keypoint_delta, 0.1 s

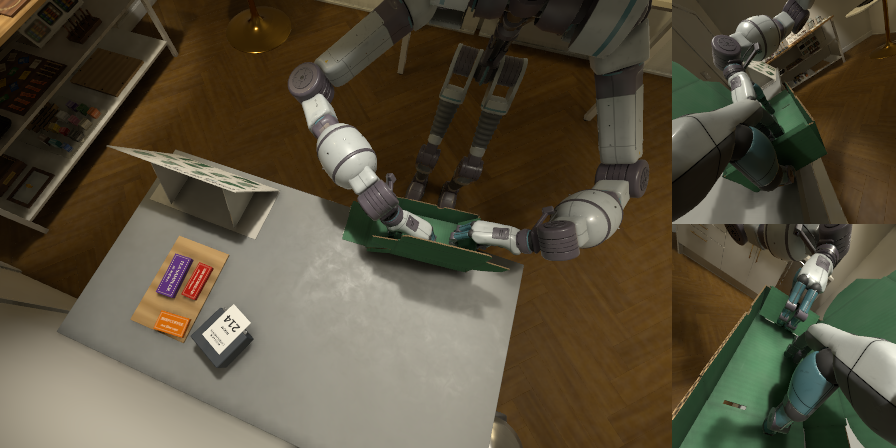R 190 1022 357, 1 100 -2, 91 -2 -42, 110, tips 21 -7 153, 29 124 155, 6 124 154. L 362 1007 341, -20 98 6, 94 20 -27, 43, tips 22 -33 153, 30 -96 154, 6 -96 155. Base. Camera 1893, -4 93 38, 100 5 0

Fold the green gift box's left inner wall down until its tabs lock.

R500512499517500496488499507t506507501i500500500m499498501 L517509494461496512491492502t500499500i500508499m500504500 B500500500
